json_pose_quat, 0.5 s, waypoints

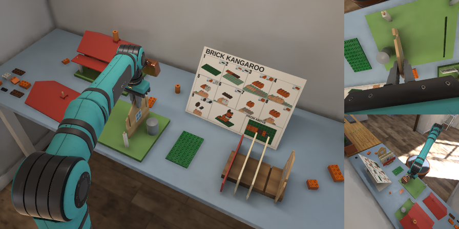R 617 293 150, 0 0 -100, -16 99 0, 11. Base. Camera 51 -311 977, 54 41 -74, 60 -80 0
{"arm": {"position": [0.617, 0.293, 0.150], "rotation": [0.000, -0.080, 0.997, 0.000], "gripper": 0.011}, "base": [0.000, 0.000, 0.000]}

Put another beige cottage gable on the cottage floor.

{"arm": {"position": [0.617, 0.288, 0.205], "rotation": [0.001, -0.081, 0.997, 0.000], "gripper": 0.022}, "base": [0.000, 0.001, -0.001]}
